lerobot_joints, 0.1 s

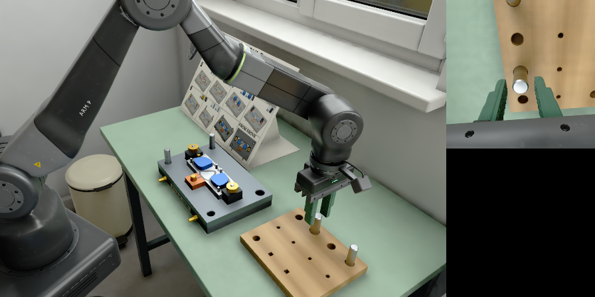R joints 47 50 69 0 61 68, 418 -473 62, 0 0 -100, -91 41 0, 34. Torso joints 355. Camera -166 -630 611, 69 47 -56, 56 -83 0
{"j1.pos": 46.6, "j2.pos": 49.8, "j3.pos": 68.8, "j4.pos": 0.1, "j5.pos": 61.3, "j6.pos": 67.6, "grip.pos": 31, "t1.pos": 355.0}

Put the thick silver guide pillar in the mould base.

{"j1.pos": 46.6, "j2.pos": 50.8, "j3.pos": 69.3, "j4.pos": 0.0, "j5.pos": 59.9, "j6.pos": 67.6, "grip.pos": 31, "t1.pos": 355.0}
